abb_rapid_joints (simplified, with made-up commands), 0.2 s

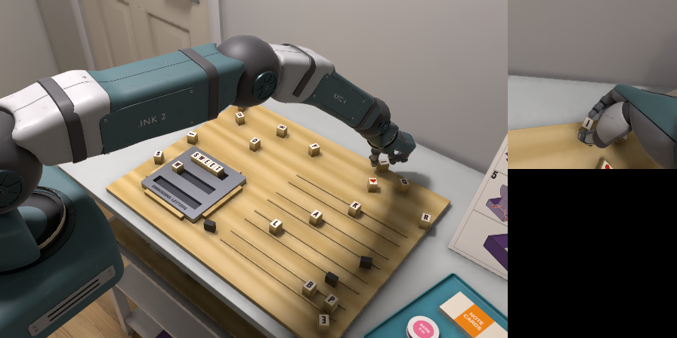R joints 11 87 45 12 32, 803 -114 846, 12 30 -95, 81 -58 -8, 18, tips 15 24 125, 15 71 125, 6 44 74. Torso joints 791. Base. Camera -41 -484 1627, 54 50 -68, 67 -74 -1
MoveAbsJ [11.1,86.7,45.2,12.0,31.6], v10, fine, tool0;
g_MoveTo 18.1;
Set_thumb [15.3,24.1,124.6];
Set_index [15.4,70.5,125.4];
Set_middle [5.9,44.0,73.8];
Set_torso [791.3];
Set_base [0.0,0.0,0.0];

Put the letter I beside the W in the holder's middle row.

MoveAbsJ [11.0,87.2,44.6,11.9,31.6], v20, fine, tool0;
g_MoveTo 17.9;
Set_thumb [15.5,24.2,124.7];
Set_index [15.2,70.5,125.3];
Set_middle [5.8,44.0,74.0];
